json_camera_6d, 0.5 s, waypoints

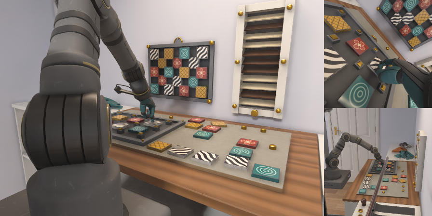R -57 58 819, -5 99 11, 54 -7 84, 0, tips 28 66 79, 23 92 102, 5 34 54. Base. Camera 270, -1 -98 -21
{"arm": {"position": [-0.057, 0.058, 0.819], "rotation": [-0.838, -0.105, 0.536, 0.543, -0.068, 0.837], "gripper": 0.000, "thumb": [0.028, 0.066, 0.079], "index": [0.023, 0.092, 0.102], "middle": [0.005, 0.034, 0.054]}, "base": [0.000, 0.000, 0.000]}

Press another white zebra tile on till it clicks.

{"arm": {"position": [-0.056, 0.053, 0.820], "rotation": [-0.838, -0.106, 0.534, 0.543, -0.075, 0.837], "gripper": 0.000, "thumb": [0.028, 0.066, 0.080], "index": [0.024, 0.092, 0.102], "middle": [0.005, 0.034, 0.054]}, "base": [0.000, 0.000, 0.000]}
